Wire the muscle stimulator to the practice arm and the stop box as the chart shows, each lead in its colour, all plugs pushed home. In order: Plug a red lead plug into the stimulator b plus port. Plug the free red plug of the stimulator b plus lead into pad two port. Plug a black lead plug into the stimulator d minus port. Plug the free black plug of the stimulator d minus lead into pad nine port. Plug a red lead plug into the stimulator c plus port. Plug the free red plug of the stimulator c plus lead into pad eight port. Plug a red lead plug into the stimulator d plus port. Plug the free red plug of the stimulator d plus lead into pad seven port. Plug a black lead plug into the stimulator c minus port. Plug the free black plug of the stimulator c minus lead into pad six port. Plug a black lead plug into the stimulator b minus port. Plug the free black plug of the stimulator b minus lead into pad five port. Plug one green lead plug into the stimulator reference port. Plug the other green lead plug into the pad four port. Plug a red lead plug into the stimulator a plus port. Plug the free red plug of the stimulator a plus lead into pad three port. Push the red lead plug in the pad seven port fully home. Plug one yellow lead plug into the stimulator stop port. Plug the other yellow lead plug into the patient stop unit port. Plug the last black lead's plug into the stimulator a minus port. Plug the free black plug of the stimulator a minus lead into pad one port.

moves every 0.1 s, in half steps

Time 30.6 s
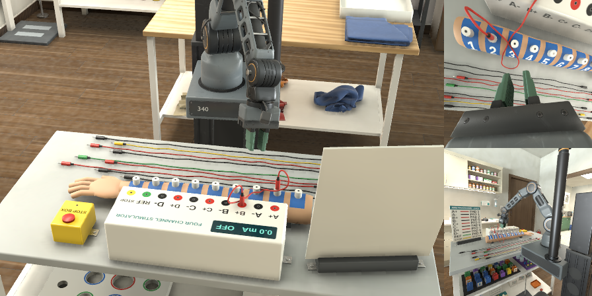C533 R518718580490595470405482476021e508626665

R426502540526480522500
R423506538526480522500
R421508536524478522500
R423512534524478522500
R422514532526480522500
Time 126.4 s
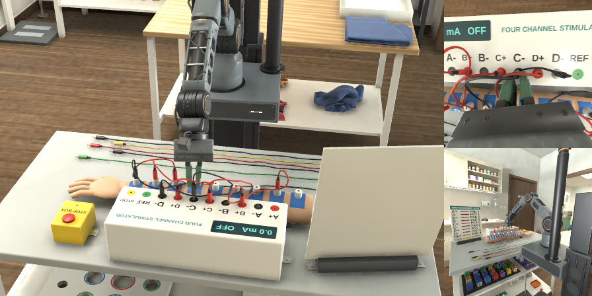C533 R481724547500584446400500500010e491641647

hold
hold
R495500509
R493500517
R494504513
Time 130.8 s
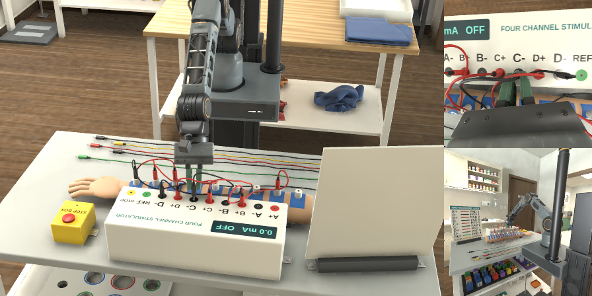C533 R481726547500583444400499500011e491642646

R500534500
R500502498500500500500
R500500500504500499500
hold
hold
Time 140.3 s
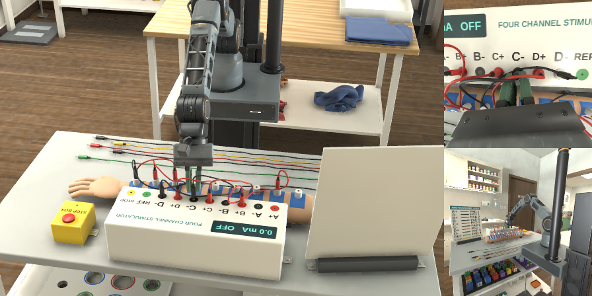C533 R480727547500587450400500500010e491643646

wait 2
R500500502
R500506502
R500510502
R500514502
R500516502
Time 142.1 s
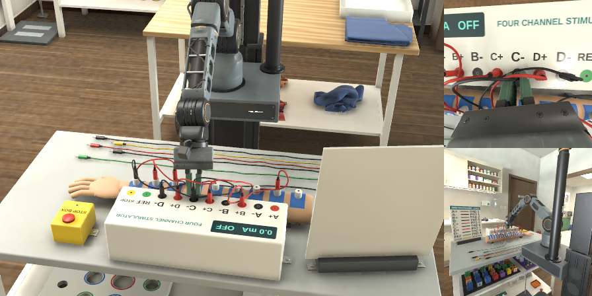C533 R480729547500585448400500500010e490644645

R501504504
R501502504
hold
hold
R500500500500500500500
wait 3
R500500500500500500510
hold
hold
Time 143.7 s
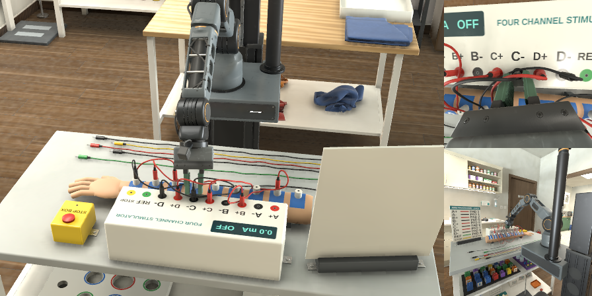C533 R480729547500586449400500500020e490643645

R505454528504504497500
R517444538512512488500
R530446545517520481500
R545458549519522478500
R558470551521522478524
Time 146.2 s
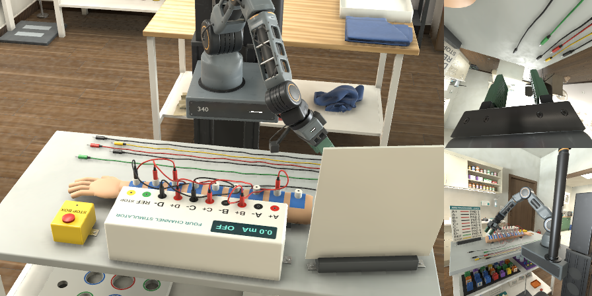C533 R570726587564577494475528593044e517636654

R578530490516524477500
R574530491517524479500
R574534491519522478500
R571538489518522476500
R567544488516524477500
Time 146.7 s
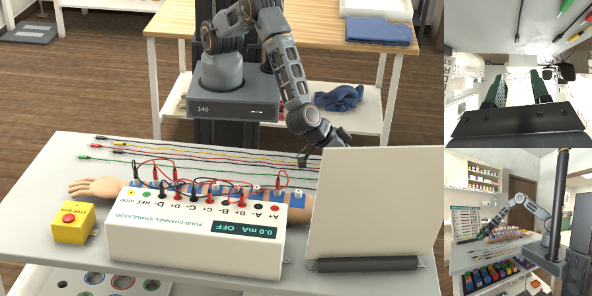C533 R591735585577563491500513599044e526648648

R559548492515522479500
R545548492513520481500
R529544493512516486500
R517536495506510491500
R510524498
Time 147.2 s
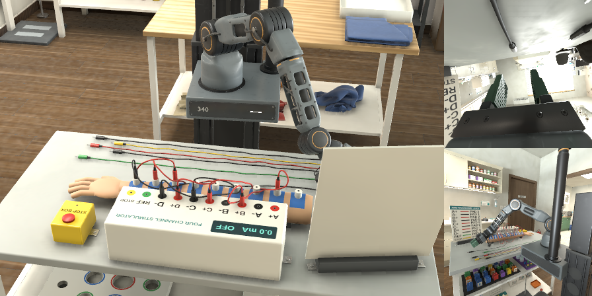C533 R602746583584553486517500599044e532660643

R504514499
hold
hold
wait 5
R500500498
hold
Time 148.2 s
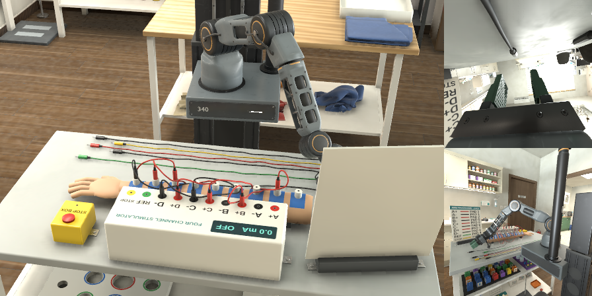C533 R603748583584553485517500599044e533661643

hold
hold
R504516501500500500474
R506530501500502500500
R506538499
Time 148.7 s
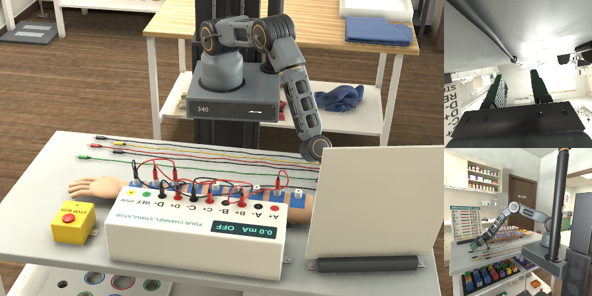C533 R603752583584553485518500598042e534664642

R504536499
R502530500
R500522500
R498512500
hold
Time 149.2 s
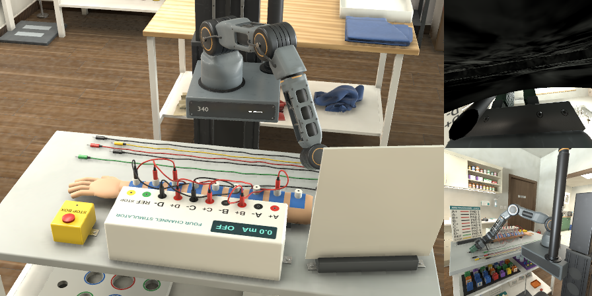C533 R604758583584552484518501598018e535669641

hold
R498506500502500502482
hold
hold
R498506502500502500500
hold
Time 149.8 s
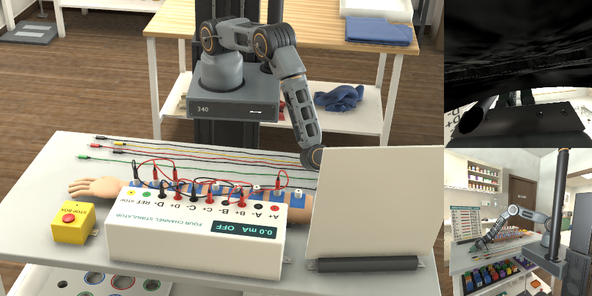C533 R604758582584552484519501598011e535669640

hold
R500506502
hold
hold
R489484504501498504500
R475460506499496506500
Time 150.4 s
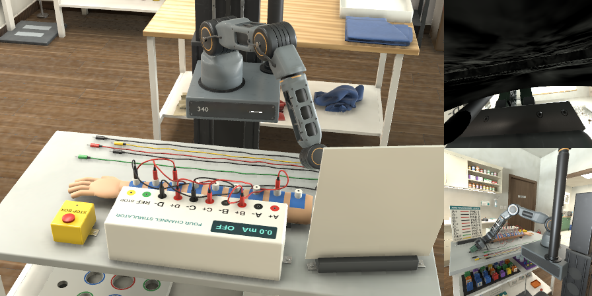C533 R603757583583553484518500598010e534668641

R461436507492490514500
R451430509488482524500
R445430508485478529500
R436434507485478531500
R430440508485478531500
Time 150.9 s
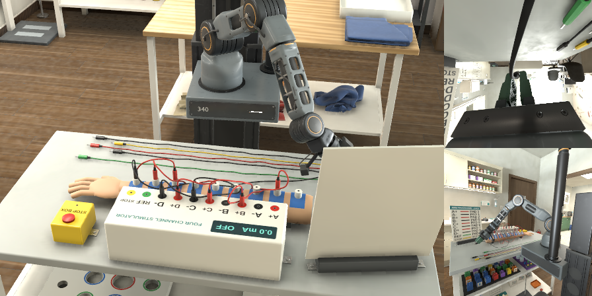C533 R589740585573568489502514599010e527649647

R424444507485480531500
R422452506485480531500
R418456504485478531500
R414462505485478531500
R411466503487480529500
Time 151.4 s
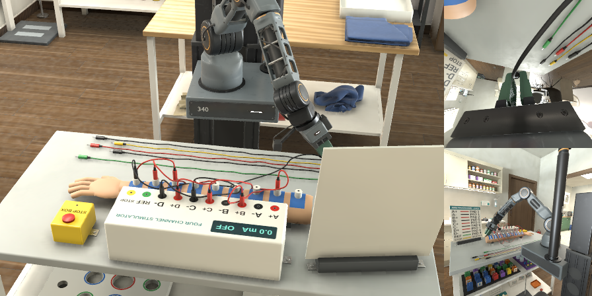C533 R568727587553584490478525594010e517635656

R409468504487480529500
R407470504485480531500
R407474504485480531500
R407474502485478531500
R406476498485478531500
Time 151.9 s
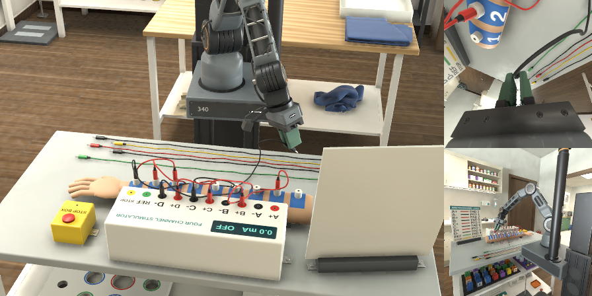C533 R543719588531594485454528584010e510627664

R406476496485480531500
R406478494485480531500
R405480492485480531500
R405484488483480531500
R404486484483480531500
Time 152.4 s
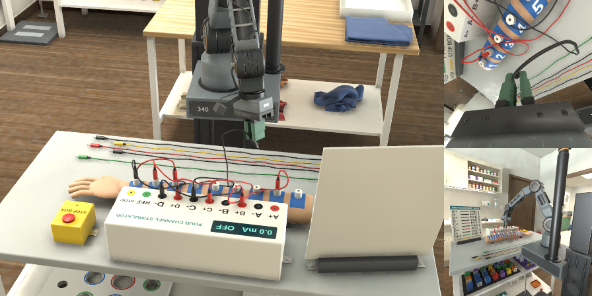C533 R518714586508597475432523569010e504622670

R403490481485480531500
R404496476485478531500
R408504472485478531500
R409514469485480531500
R417530468483480529500
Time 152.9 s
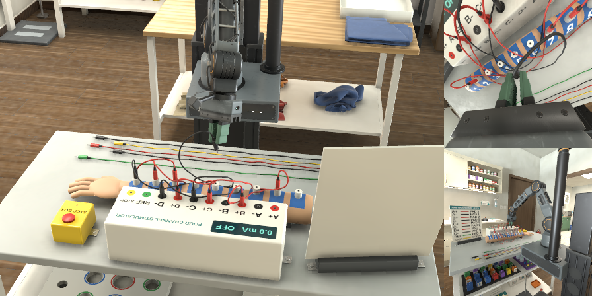C533 R493714579487591462415510552010e499623670

R429544468485480529500
R455550475489486520500
R476552482494492511500
R490540490
R495526493498500502500
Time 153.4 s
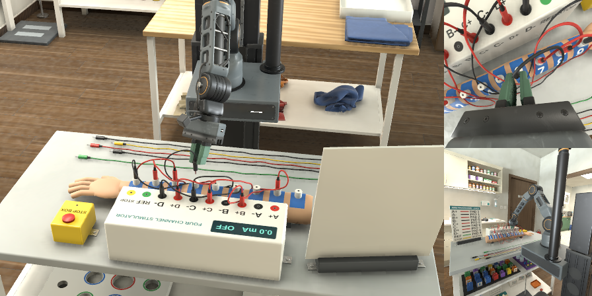C533 R482726573478585452409500542010e496628661

hold
hold
hold
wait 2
R500504500
R502508500
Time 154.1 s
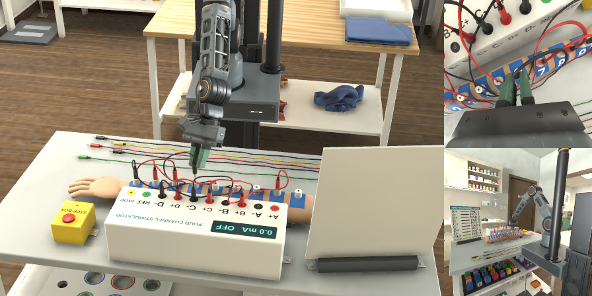C533 R481728573478585452409500542010e496629660

R502510498
R502510498
R500510500
R500512500
R500512500
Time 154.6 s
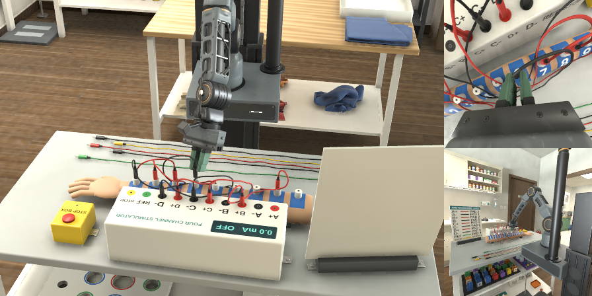C533 R482730573478585452409500542010e496630658

R500512500
R500514500
R500516500
R500516500
R500518502
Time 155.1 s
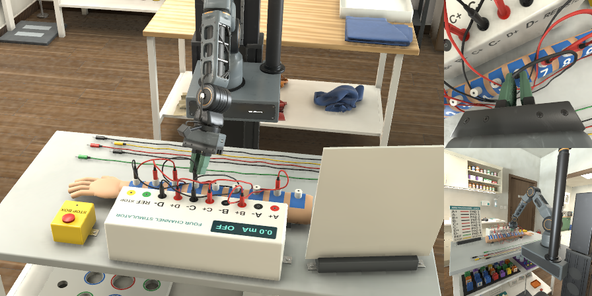C533 R481732573477584451409500542010e496631657

R500522502
R500524502
R500524500
R500526502
R500530502
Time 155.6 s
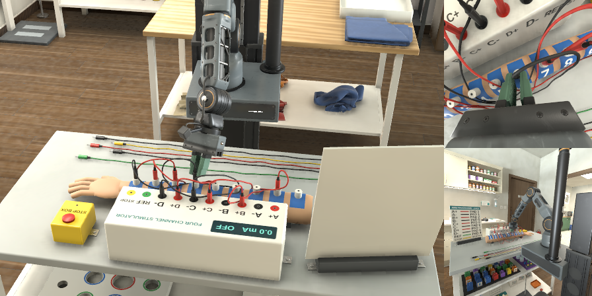C533 R481734572477584450409500542011e496632656

R500502498500500500500
R500498500502500500500
hold
hold
hold
hold
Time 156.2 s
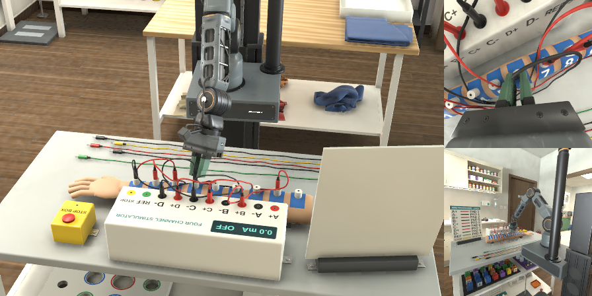C533 R481735572477584451409500542010e496632656

R500496502502500500500
hold
R500494502
hold
hold
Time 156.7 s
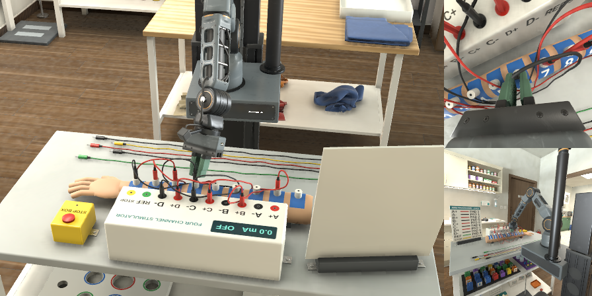C533 R481735572477585452409500542010e496632656

R500498502
hold
hold
hold
R500500500
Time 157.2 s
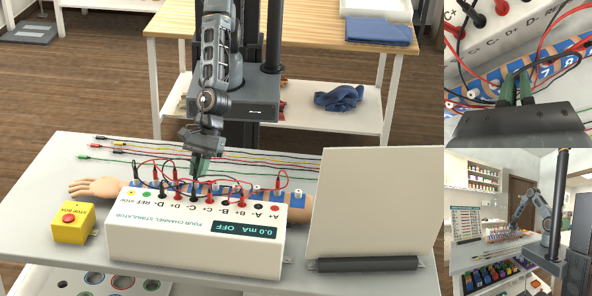C533 R481735572477585452409500542010e496632656

hold
hold
hold
R500500500500500500510
hold
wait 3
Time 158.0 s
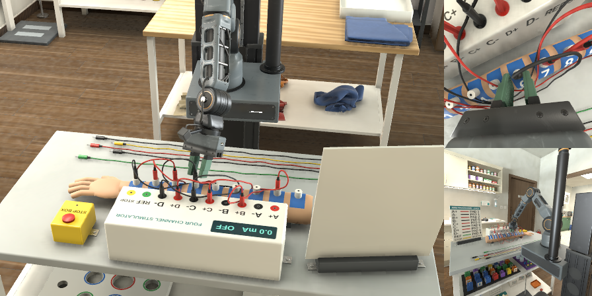C533 R481735572477585452409500542020e496632656

hold
hold
R503484508
R507460519502498500500
R507446529507492505500
R502448536518484509500
